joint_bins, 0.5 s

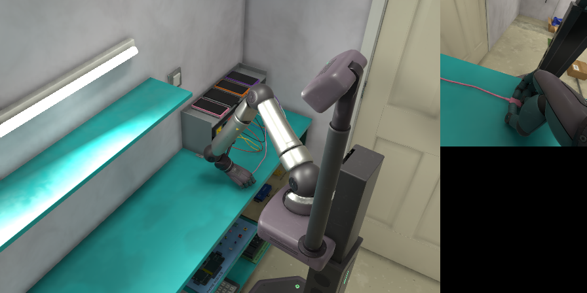R joints 26 67 24 93 128 -75 36, 403 -170 795, 2 -44 -90, -100 -5 0, 2, tips 18 34 106, 19 57 107, 7 43 72, -10 40 64, -21 39 58. Torso joints 726. Base. Camera -342 1022 2165, 46 -61 -64, -79 -61 1

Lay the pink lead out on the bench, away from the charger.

127 121 131 135 131 126 131 1 128 130 127 129 126 127 128 128 124 128 128 124 128 128 126 128 128 128 128
